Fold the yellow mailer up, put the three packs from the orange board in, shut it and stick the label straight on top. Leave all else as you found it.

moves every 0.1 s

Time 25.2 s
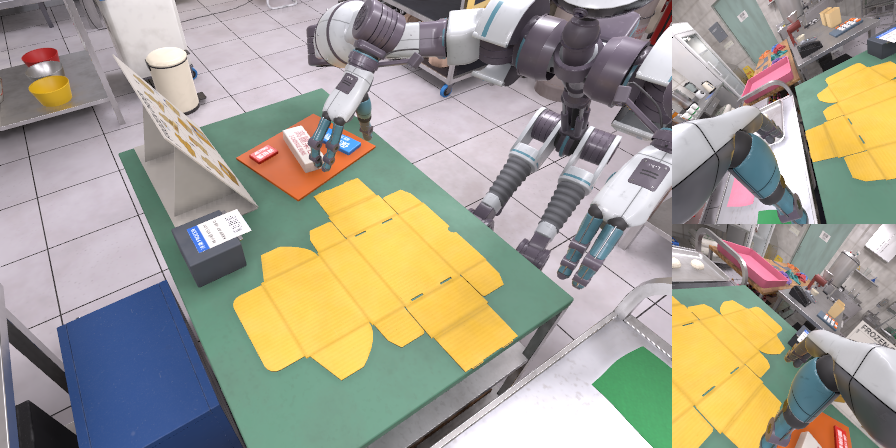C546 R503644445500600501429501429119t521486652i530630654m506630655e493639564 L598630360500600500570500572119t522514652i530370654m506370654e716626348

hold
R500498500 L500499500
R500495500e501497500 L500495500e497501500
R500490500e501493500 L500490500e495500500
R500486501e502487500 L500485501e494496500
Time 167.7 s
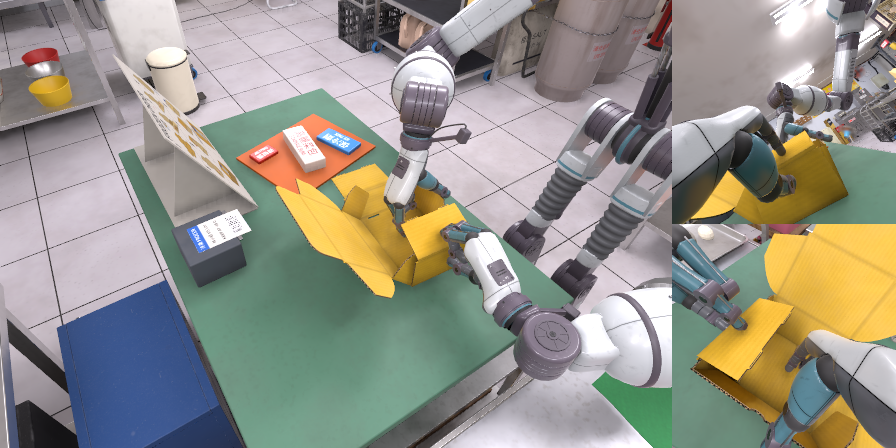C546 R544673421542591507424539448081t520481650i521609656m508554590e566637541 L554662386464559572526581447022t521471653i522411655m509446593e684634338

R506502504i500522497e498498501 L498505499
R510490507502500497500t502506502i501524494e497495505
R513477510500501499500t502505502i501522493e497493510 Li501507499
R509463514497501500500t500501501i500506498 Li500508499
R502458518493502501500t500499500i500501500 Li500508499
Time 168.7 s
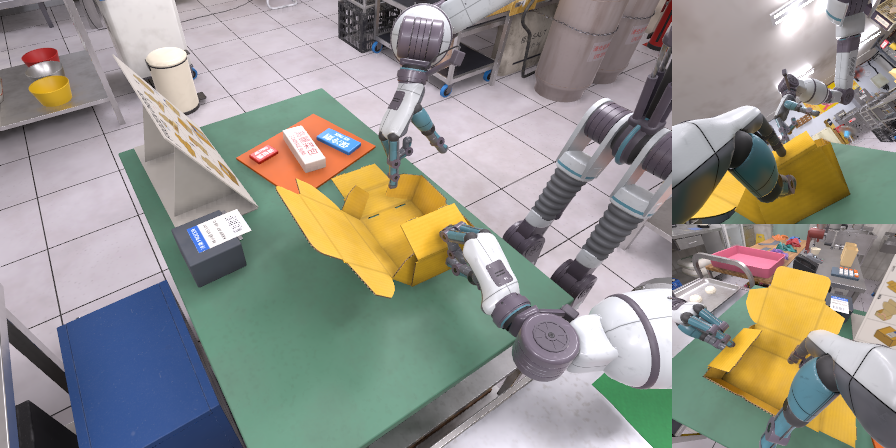C546 R540649438540589477418523447085t522487652i522629653m508555593e571629568 L553661386464559572526581447020t521471653i522414655m509446593e684634338

R468513528481506498500
R468515528481507499500
R468516528481507499500
R469517528481507499500
R469516527482507499500
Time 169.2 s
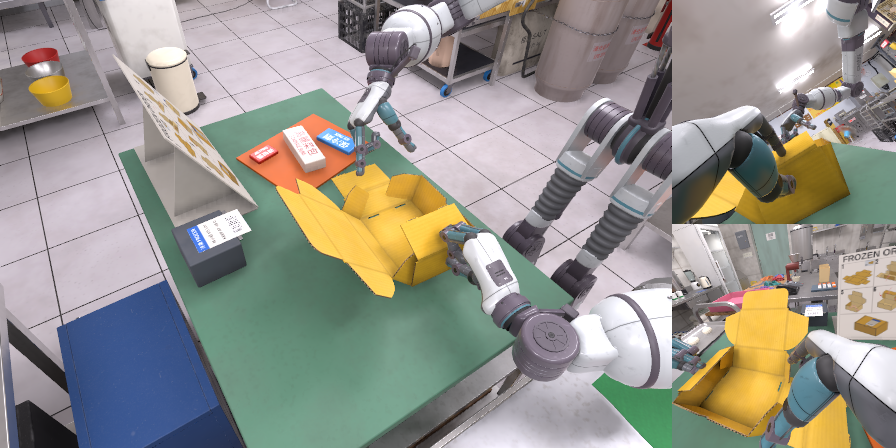C546 R524654451536575445413506451085t522487652i522629653m508555593e587626589 L553662386464559572526581447021t521471653i522413655m509446593e684634338

R474514523485506499500
R481511518489505499500
R490508510494503499500
hold
hold
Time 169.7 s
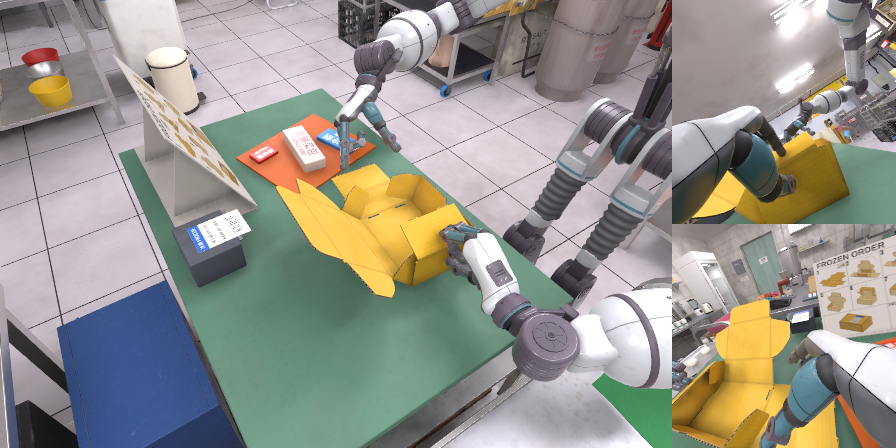C546 R517657456533567433411500455085t522487652i522629653m508555593e595627594 L553662386464559572526581447021t521471653i522413655m509446593e684634338

hold
hold
hold
R499502500
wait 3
Rt500498499i500503499m500500501 Li501506498
Rt500491496i501511495m499505514
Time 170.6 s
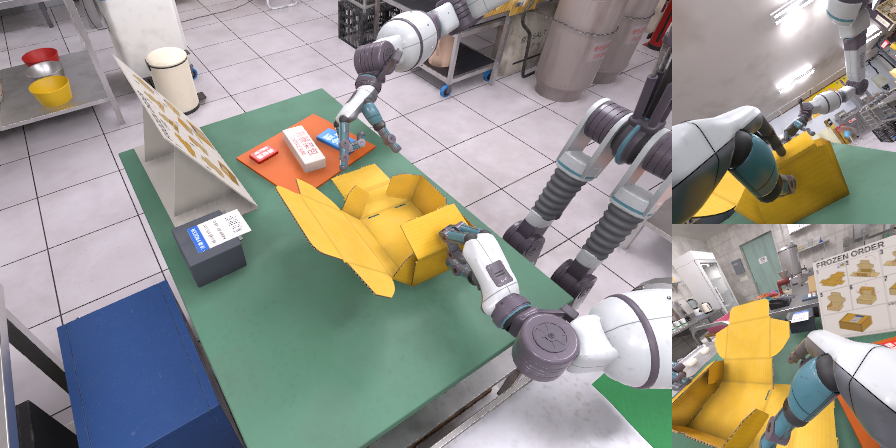C546 R517657456533567433410500456087t522485651i522630653m508555594e595627594 L553662386464559573527581448021t521471653i522413654m509446593e684634338

Rt500481490i504520489m498533540
Rt501475483i507525483m497572543
Rt500478483i506521483m498593523
Rt500487488i504512489m500573500
Rt498494494i502506493 Li501507499
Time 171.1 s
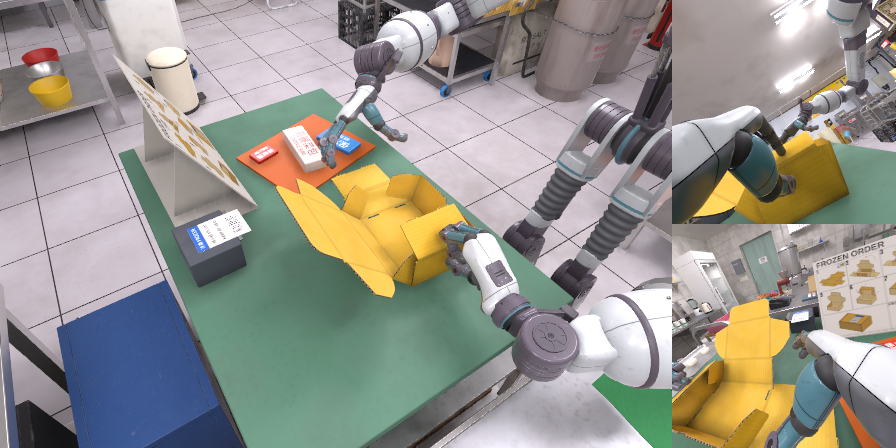C546 R517657456533567433410500456119t522457632i529658633m506652635e595627594 L553662386464559572527581448021t521471653i522412654m509446593e684634338

Rt499498497m500514494
Li501507500
Ri505499502m500495506
Ri505498504m501496507
Ri504499503m501495507 Li501508499
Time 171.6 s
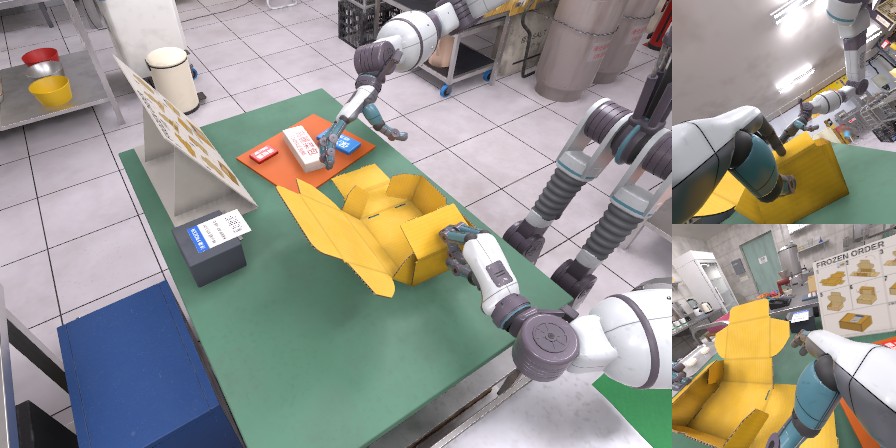C546 R517658456533567434410500456119t521455630i534659634m506656638e595627594 L553662386464559573527581448021t521471653i522412655m509446593e684634338

Ri502502500m500495506
Ri501504498m500495506
Ri501504498m500496505
Ri500504498m500500503
Ri500504498m500503501
Ri500504498m500504500
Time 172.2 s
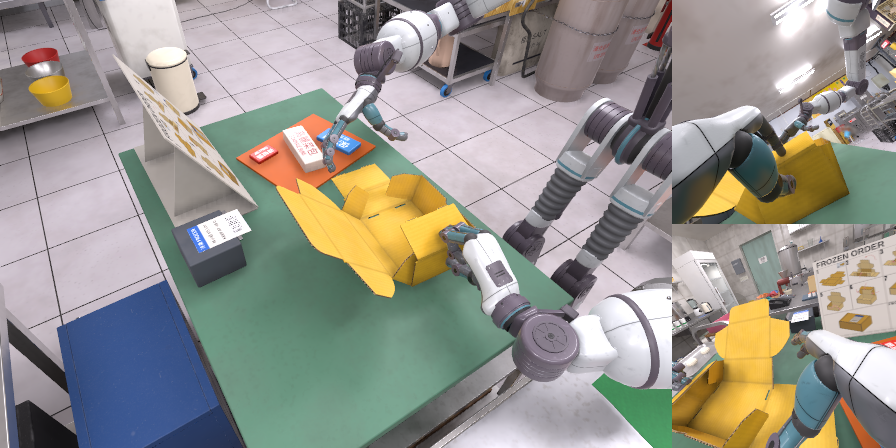C546 R517658456533567434410500456119t521455630i536666630m506654645e595627594 L553662386464559573527581448021t521471653i522413655m509446593e684634338

Ri500504497m500505500
Ri500504497m500505500 Li501508498
Ri500504496m500505499
Ri501504497m500505499 Li501509498
Rm500505498
Rm500505499
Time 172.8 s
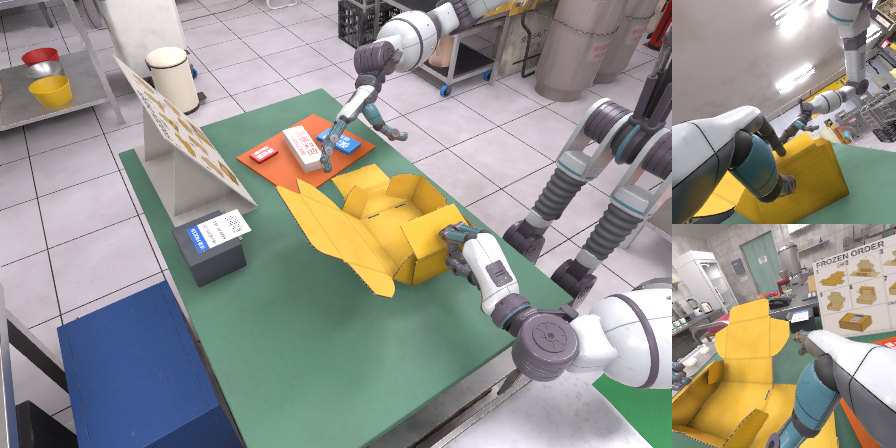C546 R517658456533567434410500456119t521455630i537673625m506662644e595627594 L553662386464559573527581448021t521471653i522413655m509446593e684634338

R500499499m500505498
Rm500504499
Rm500505498
hold
Rm500504498
R498502500m500504498
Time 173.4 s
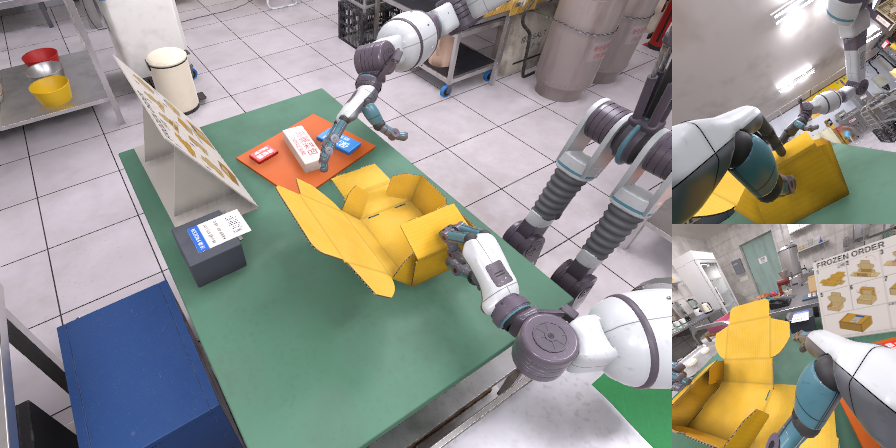C546 R517657456533567434410501456119t521455630i537673625m506670641e595627594 L553662386464559573527581448021t521471653i522413655m509446593e684634338

R493510501499496501500m500504498
R486519502499491501500m500504498
R477529503499486501500 Li501509499
R472536503499483501500
R477537496498482501500
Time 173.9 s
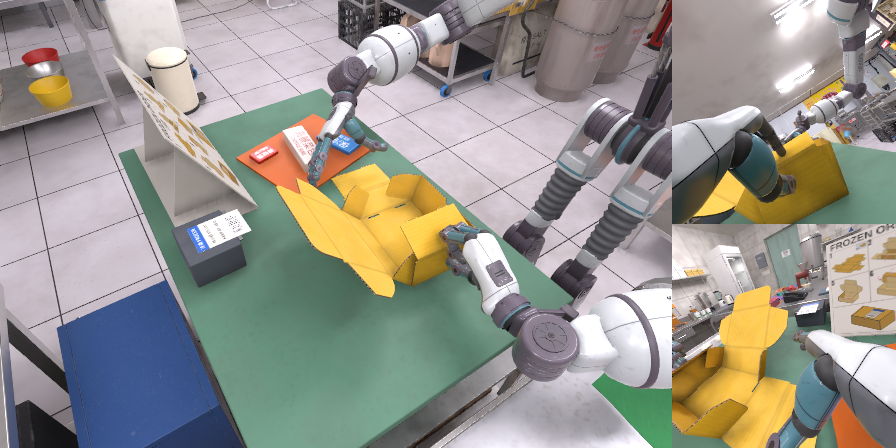C546 R508670458546566441422498437119t521455630i537673625m506676638e589631585 L553662386464559573527581448021t521471653i522413655m509446593e684634338

R486532487496483501500
R497523477496486500500
R506515471496490499500
R511508471497494499500 Li501509498
R512506474498497499500
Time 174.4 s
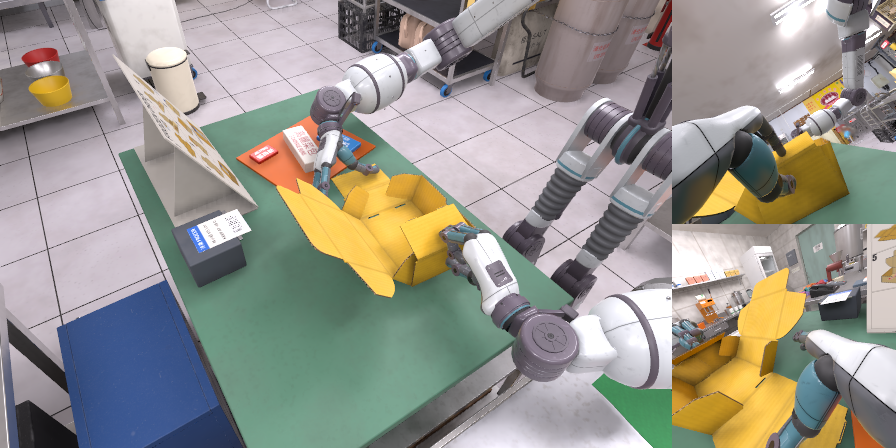C546 R509679447558561446436493424119t521455630i537673625m506676638e582640565 L553662386464559573526581448021t521471653i522413655m509446593e684634338

R511503477
R510502479
R508505485499500501500
R505508491498500502500
R502506496i500500499
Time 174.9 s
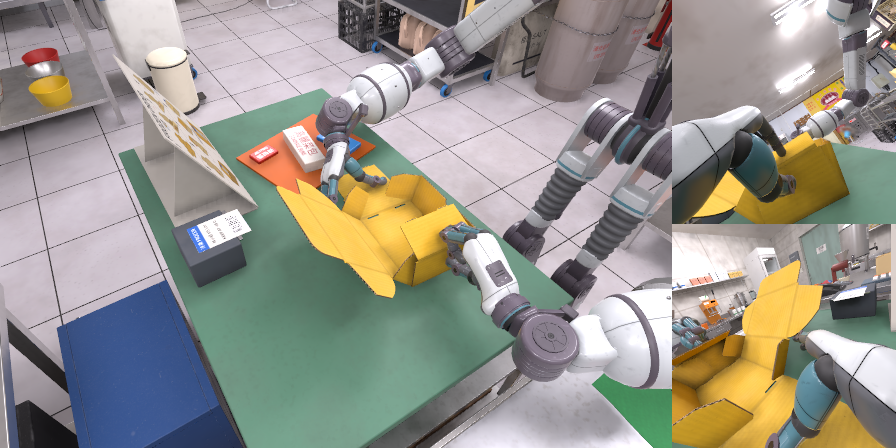C546 R513681438558561446437491423119t523455629i537673625m506676638e583644560 L553662386464559573526581448020t521471653i522414655m509446593e684634338

R501504498i500499500
hold
Li501508498
Ri499495505
Ri497495505
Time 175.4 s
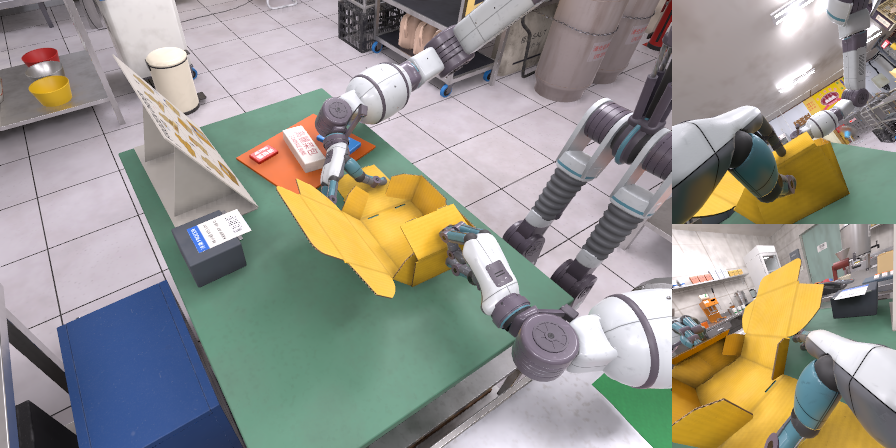C546 R513682438558561447437492423119t523455629i536669628m506676638e583643560 L553662386464559573527581448021t521471653i522413654m509446593e684634338

Ri496493507
Ri497487510
Ri498486510 Li501508499
Ri499486509
Ri499485508
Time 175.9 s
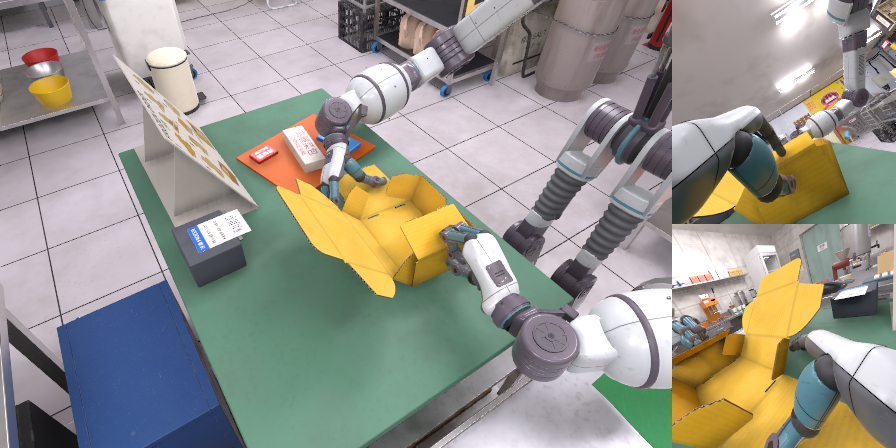C546 R513682438558561447437492423119t523455629i532651641m506676638e583643560 L553662386464559573527581448021t521471653i522413655m509446593e684634338

Ri499485507
Ri499485506
Ri499485505
Ri499487504
Ri499488504
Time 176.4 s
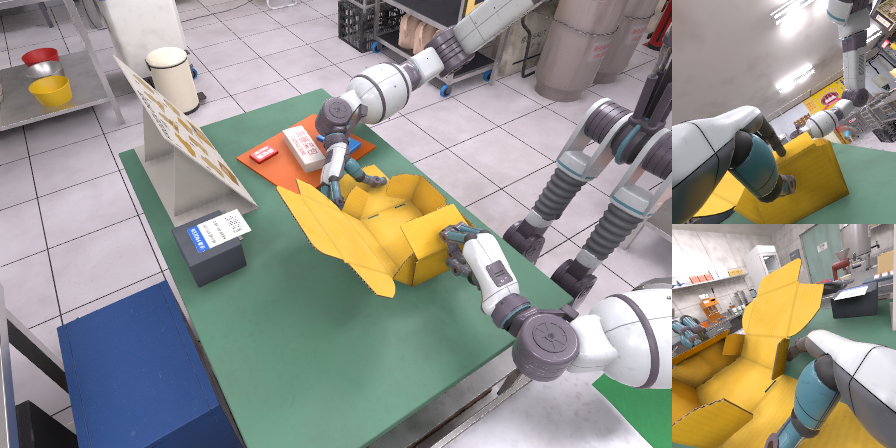C546 R513682438558561447437492423119t523455629i531629650m506676638e583643560 L553662386464559573527581448021t521471653i522413655m509446593e684634338

Ri499489503
Ri500489503
R501503499498501502500i500489503
R501503498497501503500i501490502
R502504498497501504500i501489502
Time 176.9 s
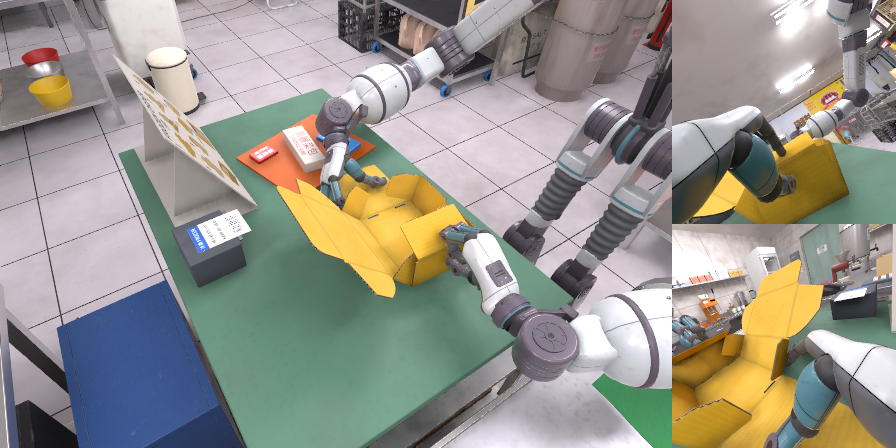C546 R513682437557562446437491423119t524454629i529617654m506676638e583644560 L553662386464559573527581448020t521471653i522414655m509446593e684634338

R502504498497500504500i502487502
R503503498496500504500i502486502 Li501507499
R503502498496500504500i502486501
R503502498496500504500 Li500503499
R503502498495500504500 Li500501499
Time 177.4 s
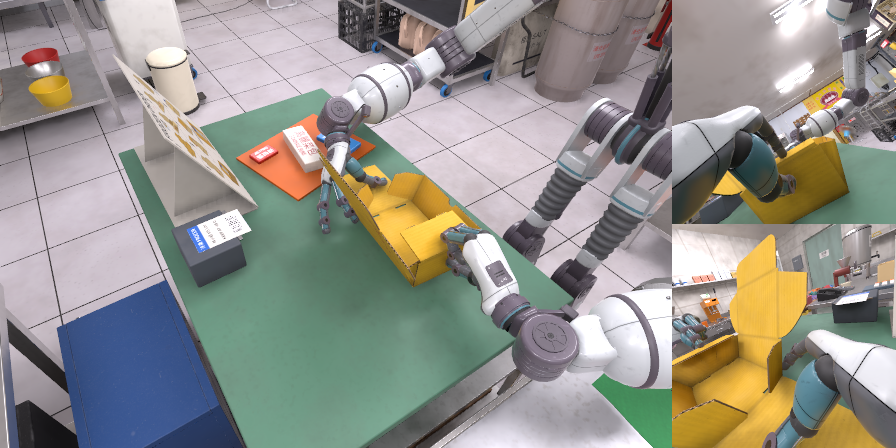C546 R513681437555564446438487423119t526454629i531608656m506676638e584644560 L553662386464559572527581447018t521471653i523418654m509446593e684634338

R503502498495499504500
R504502498495499504500 Li500499500
R504502498495500505500i498507499 Li499498501
R504502499i497511498 Li499498501
R503502499495499504500i497511497 Li499498501
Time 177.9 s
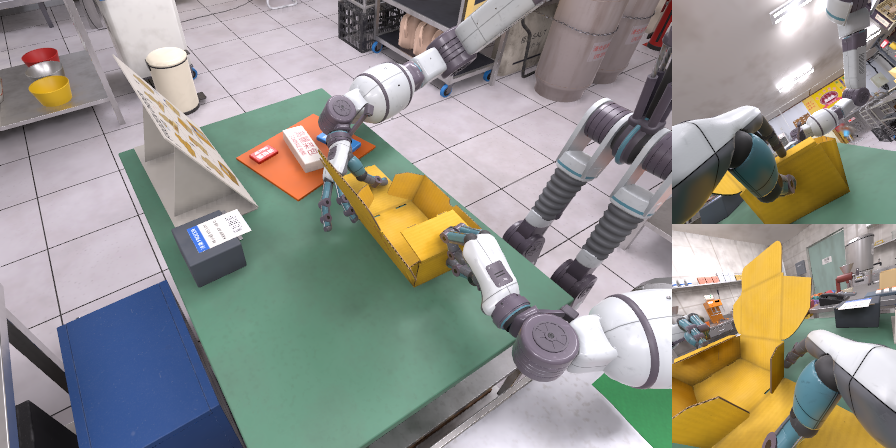C546 R514680437553565445439483422119t526454629i529616654m506676638e585644561 L553662386464559572527581447019t521471653i523416654m509446593e684634338

R503502498495499504500i498509497 Li499498500
R502503499496500504500i501499500 Li499498500
R502503499496500505500i502495501
R502503499495500505500i502493502
R502503499495500504500i502494502
